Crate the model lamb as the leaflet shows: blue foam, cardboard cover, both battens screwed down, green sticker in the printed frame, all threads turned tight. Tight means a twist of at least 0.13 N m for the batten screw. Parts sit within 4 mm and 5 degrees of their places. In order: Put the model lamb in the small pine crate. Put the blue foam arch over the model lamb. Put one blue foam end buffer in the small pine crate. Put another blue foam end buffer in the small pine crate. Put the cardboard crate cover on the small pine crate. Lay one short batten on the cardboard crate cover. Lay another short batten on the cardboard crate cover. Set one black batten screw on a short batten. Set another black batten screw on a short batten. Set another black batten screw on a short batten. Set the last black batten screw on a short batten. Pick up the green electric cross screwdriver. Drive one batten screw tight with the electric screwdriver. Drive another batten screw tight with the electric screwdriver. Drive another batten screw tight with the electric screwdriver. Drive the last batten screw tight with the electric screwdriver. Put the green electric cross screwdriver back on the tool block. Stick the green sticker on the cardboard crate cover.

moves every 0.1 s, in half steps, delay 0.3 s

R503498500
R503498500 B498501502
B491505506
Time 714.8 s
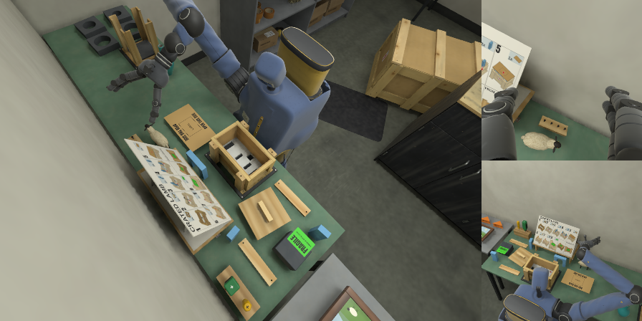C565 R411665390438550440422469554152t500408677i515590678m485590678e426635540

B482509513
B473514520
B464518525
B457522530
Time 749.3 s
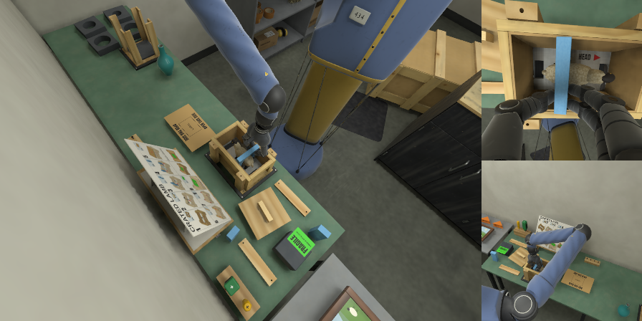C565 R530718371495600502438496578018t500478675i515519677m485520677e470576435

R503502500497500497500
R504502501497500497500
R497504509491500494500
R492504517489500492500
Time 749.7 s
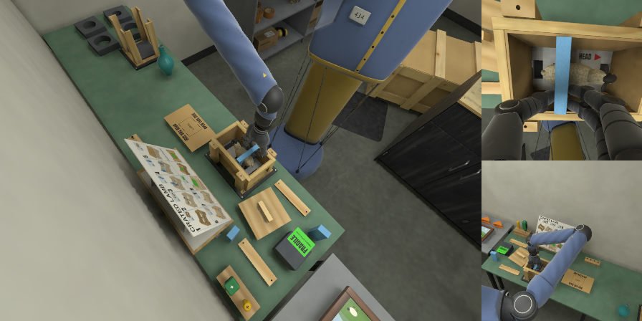C565 R530720371496600501438497578018t500478675i515519677m485520677e469578436

R492502517490500493500
hold
hold
hold
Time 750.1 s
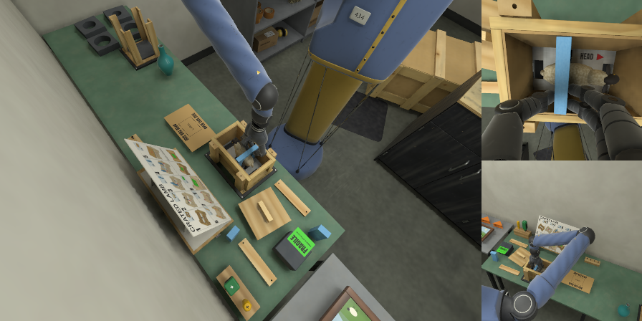C565 R529721372499600497438501578018t500478675i515519677m485520677e465580443

hold
R500504506497500497500t500504499i500496499m500497500
R496510510494500494500t500501500i500499500m500499500
R496510510t500499500i500501500m500501500
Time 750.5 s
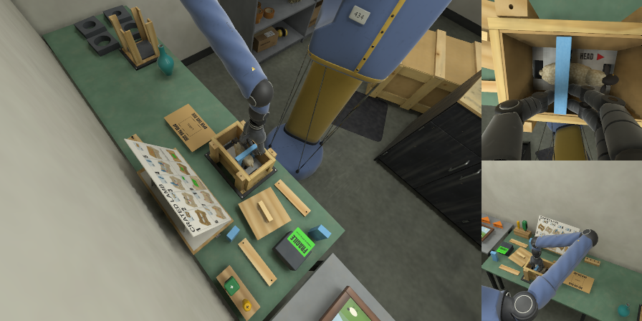C565 R529721373501600494438505578018t500478675i515519677m485520677e464581446

R499504504t500498500i500502500m500502500
Rt500497500i500503500m500503500
Rt500496500i500505500m500505500
Rt500493500i500509500m500507500
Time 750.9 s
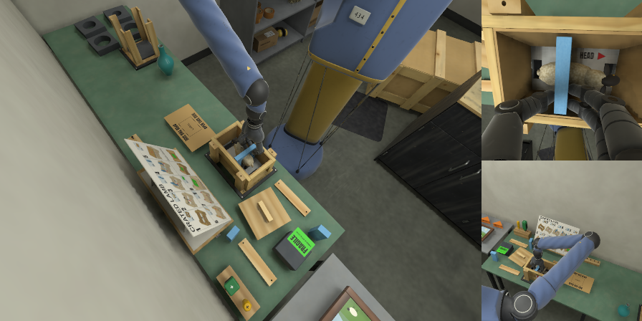C565 R528723374504600492438509578019t500478676i515520678m485520678e462583450

Ri500510500m500507500
Rt500496501i500510501
Rt500498501i500507501
R503494500t500494501i500510501m500505501
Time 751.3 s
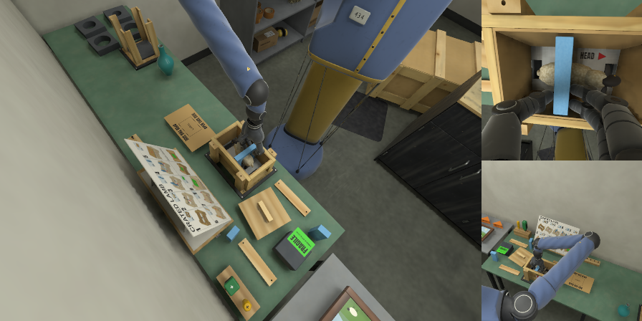C565 R528723374504600492438509578030t500473676i515525677m485525677e462583450

R503476500t500487500i500518500m500513500e499486507
R503452500t500485500i500516500m500515501e497472514
R504422499i500507500m500511500e496456524
R513408493500500500500t500495500e502448516
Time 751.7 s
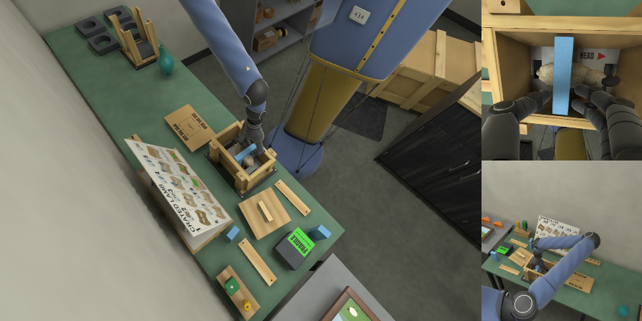C565 R528723374504600492438509578042t500468677i515534678m485531678e462583450

R534418463494496503500i500498500e518456476
R559442429490494507500i500498500e532466433
R578474406476492513500e537490416
R587494397458490517500e535514422
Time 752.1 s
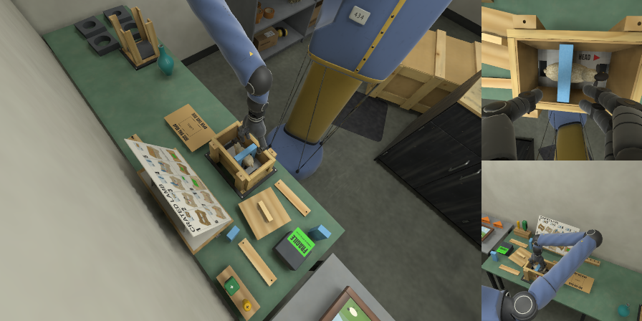C565 R528712374504600491438509578070t500454677i515548678m485544678e462574453

R588506402446488517500e529538430
R588506404442488516500e526556433
R587506403449490512500e529562433
R587506400460490506500e533558435
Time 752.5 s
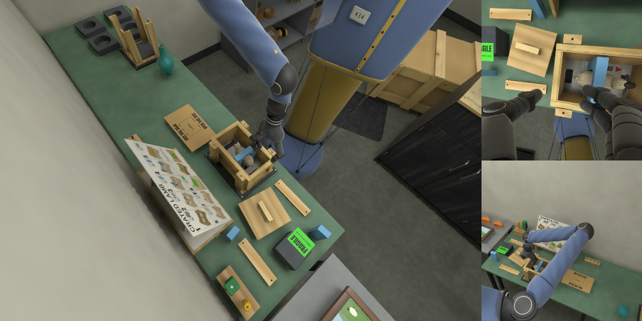C565 R543702355497597474432517572070t500453677i515546678m485545678e470570437

R587506395479490502500e545542429
R587504392497490500500e556532423
R585502393520490497500e571518413
R581500395538490495500
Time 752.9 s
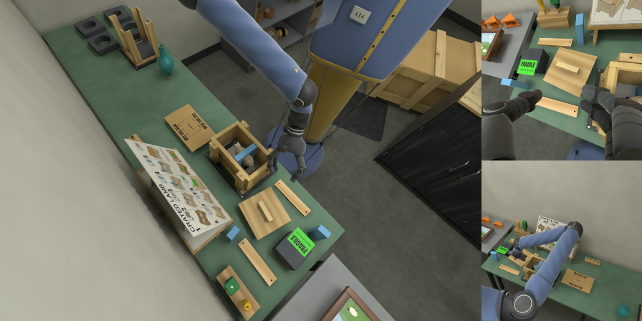C565 R561704333493582443425533558070t500453677i515546678m485545678e478580420

R571498405545492497500
R564496417545492497500
R559498426544494498500
R555498430540494500500
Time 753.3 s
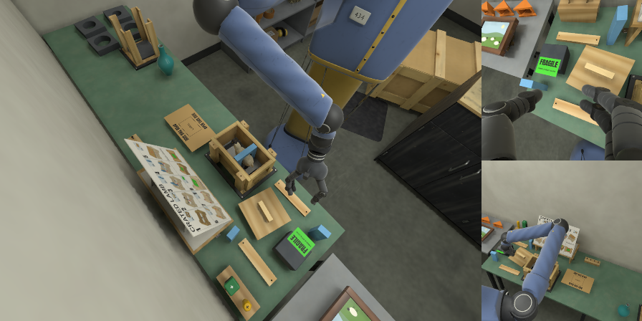C565 R579705310498588453421527556070t500453677i515546678m485545678e495582400

R553502434533494501500
R552504436527494501500
R549520439520494503500
R545544446511496503500
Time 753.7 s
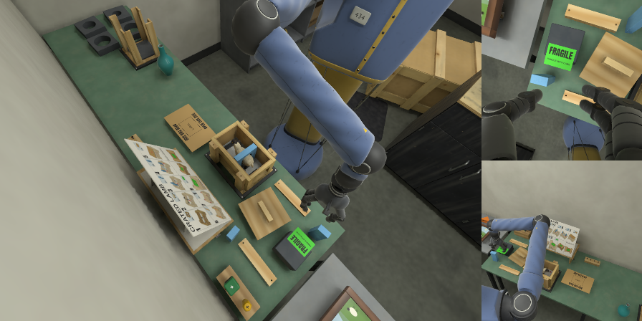C565 R591706294501599484419510557070t500453677i515546678m485545678e520582381

R532554464503498503500
R515550484499498501500
R503532497
hold
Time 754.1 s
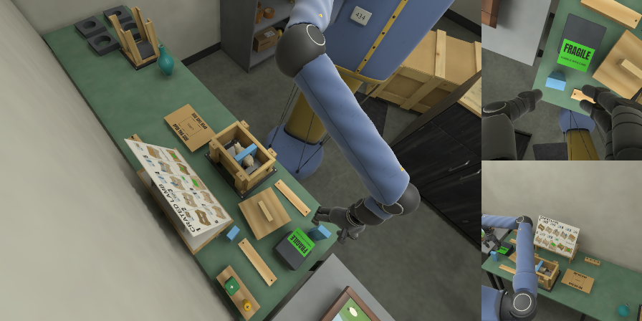C565 R601711281501600500416501555070t500453677i515546678m485545678e546587368

hold
hold
R501498501
hold
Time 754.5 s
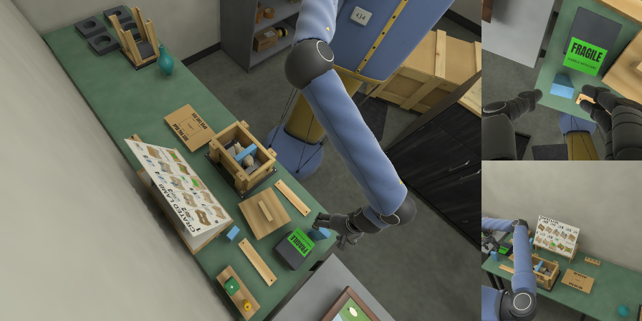C565 R603719279500600500416500554070t500453677i515546678m485545678e550593366

hold
R500500503
hold
hold
R503500503
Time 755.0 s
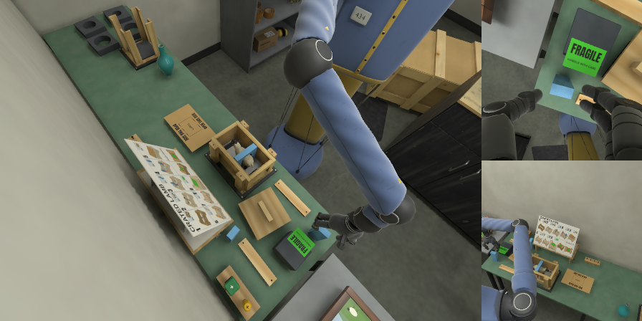C565 R603719279500600500416500554070t500453677i515546678m485545678e550593367

R503512500501502501500
R504528499
R504540499
R503544500499502501500
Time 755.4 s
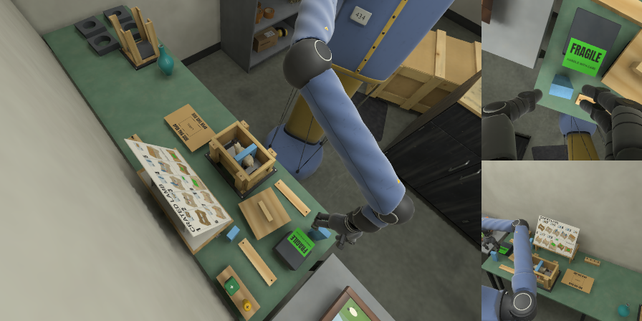C565 R603720279500600500416500554070t500453677i515546678m485545678e549593367

R503538500
R501526501
R503514503
hold
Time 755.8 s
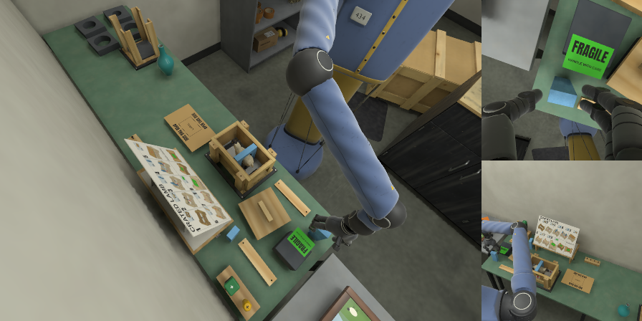C565 R603728279500600500417499556070t500453677i515546678m485545678e553598366

hold
hold
hold
Rt500504500i500496500m500496500
Rt500512500i500488500m500488500
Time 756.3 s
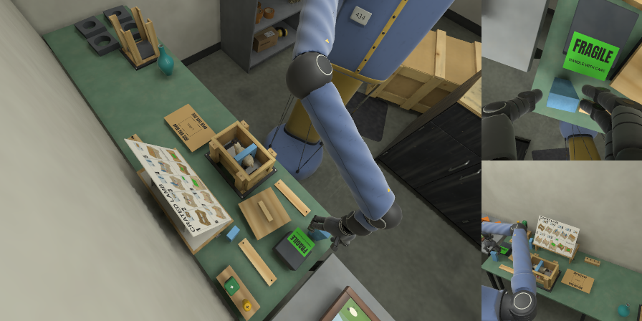C565 R603731279500600500417500556070t500453677i515546678m485545678e553601366

Rt500512500i500488500m500488500
Rt500502500i500498500m500498500
Rt500505499i500496499m500496499
Rt500507498i500495499m500494499
Rt500509498i500493499m500492499
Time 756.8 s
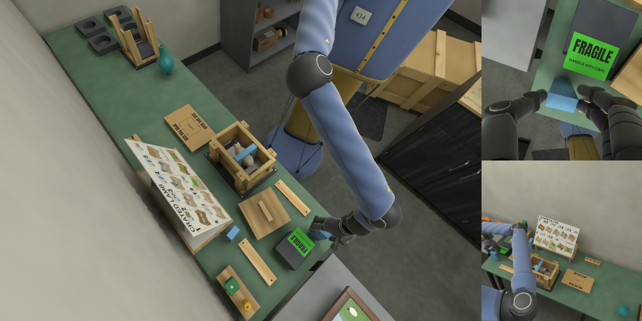C565 R603731279500600500417500556052t500462677i515537678m485537678e553601366

Ri500495499
R501494501t500507499i500496499m500491498
R501482501
R501468501i500498500m500491498
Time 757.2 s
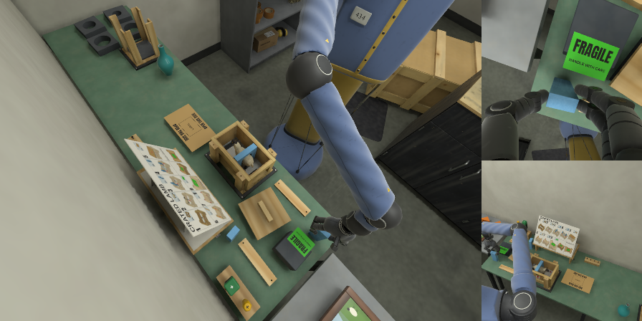C565 R603731279500600500417500556045t500466676i515531677m485536678e553601366

R503462503m500491498
R503466503
R501478501t500504499m500493499
Rt500503500i500501501m500494500
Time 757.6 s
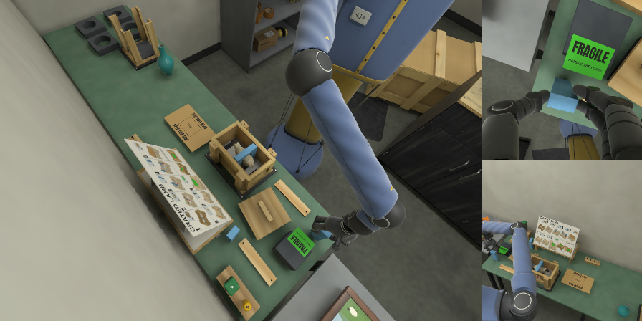C565 R603727279499600500417500555041t500468676i515528677m485535678e552599366

Rt500502500i500502501m500495500
Rt500501500m500496499
R500494503t500501500i500502500m500497499
R499476504t500499500i500502500m500498499
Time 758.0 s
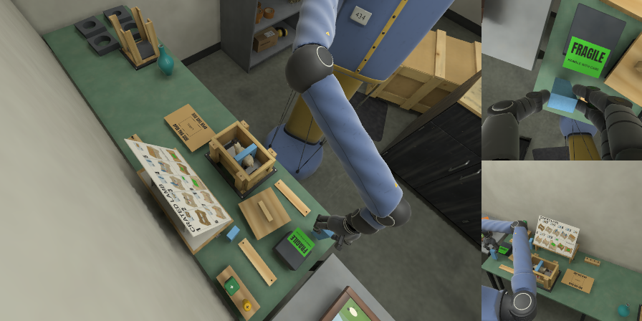C565 R603724279500600500417500556040t500468676i515528677m485533678e552596366

R494456509500504500500i500502500
R480440526500516500500
R462434544499528499500t500502500e432456526
R443440564496538499500t500503500i500499500m500498500e404438543
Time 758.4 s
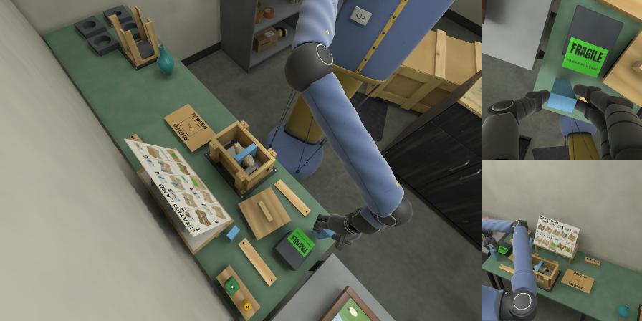C565 R603721279499600500417500556043t500466677i515531678m485533678e551595366

R427450580491548497500t500504499m500497500e383442559
R422456588487552496500e376442572
R420456590484552496500e375454582
R423456590484552496500t500501500e378476587
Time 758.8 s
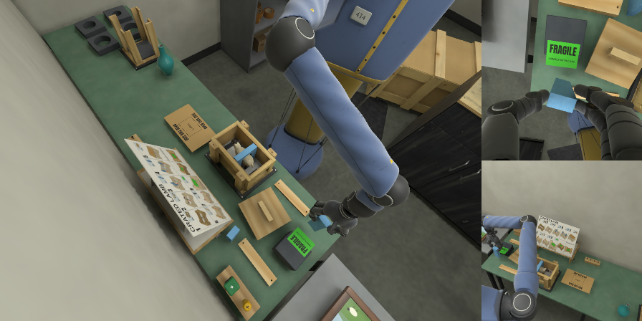C565 R593709289500600497432502573043t500467677i515531678m485533678e536584372

R426458587486552494500i500501500m500497499e386486590
R426458584491552494500
R426458584499552493500t500501500
R424456583507552493500m500498500
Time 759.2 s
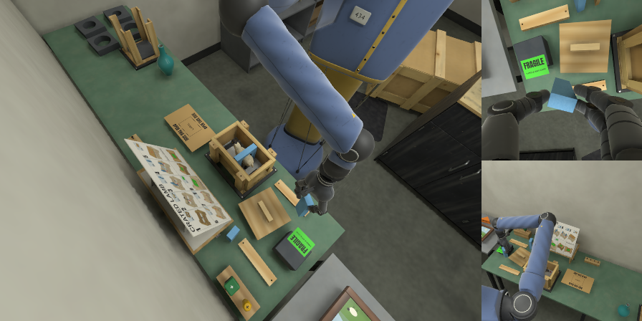C565 R576699308499599485465514592042t500467676i515530678m485533678e509574389

R424456583515552493500t500501500e441482571
R426456581520552491500e448484567
R423458581521554493500e450488568
R423456581521554493500t500501500e451488573
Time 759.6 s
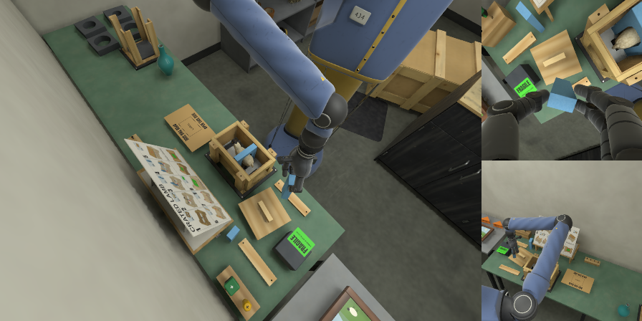C565 R559690325499599484503516599043t500467677i515531678m485533678e489571408

R426460581517552494500e455488574
R434482573511544497500e464472571
R448508558507536499500e482464550
R472526534506522500500e497472520
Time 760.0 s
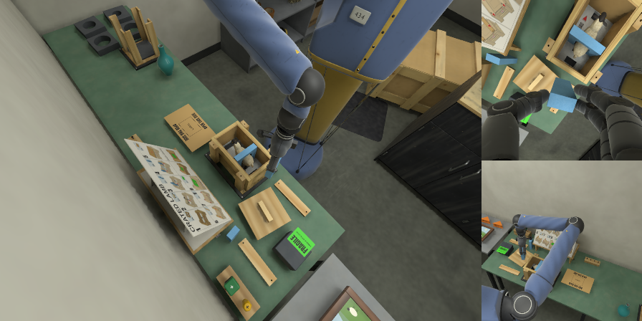C565 R542682343501600497542502591043t500466677i515531678m485533678e478567424

R490532513503510500500e501492501
R500522503
hold
hold
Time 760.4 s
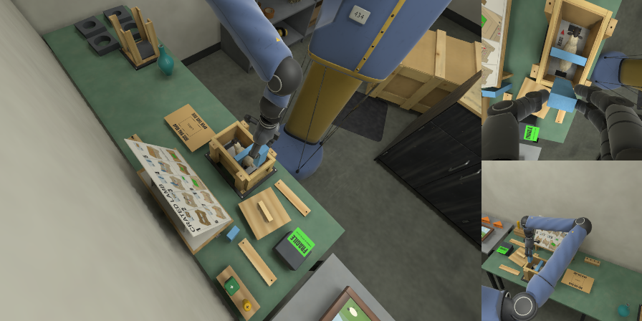C565 R533685353502600501561498580044t500466677i515531678m485533678e473560435

hold
hold
hold
R504496499
